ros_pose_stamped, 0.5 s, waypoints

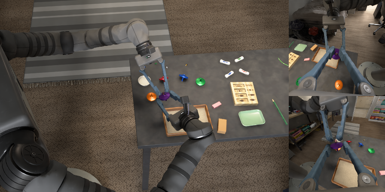R 579 -97 169, 3 93 -38, 99 3 15, 43. L 573 -76 203, 0 -84 -54, -96 16 -24, 15. Camera 154 -674 1235, 28 49 -83, 88 -48 1
right_pose: {position: {x: 0.5791, y: -0.0973, z: 0.1690}, orientation: {x: -0.547, y: -0.624, z: -0.432, w: 0.353}}
right_gripper: {position: 0.0433}
left_pose: {position: {x: 0.5725, y: -0.0758, z: 0.2033}, orientation: {x: 0.523, y: -0.705, z: 0.384, w: 0.286}}
left_gripper: {position: 0.0150}

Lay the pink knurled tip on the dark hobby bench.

right_pose: {position: {x: 0.5789, y: -0.0971, z: 0.1693}, orientation: {x: -0.547, y: -0.624, z: -0.432, w: 0.354}}
right_gripper: {position: 0.0335}
left_pose: {position: {x: 0.5735, y: -0.0783, z: 0.1971}, orientation: {x: 0.522, y: -0.705, z: 0.384, w: 0.287}}
left_gripper: {position: 0.0000}
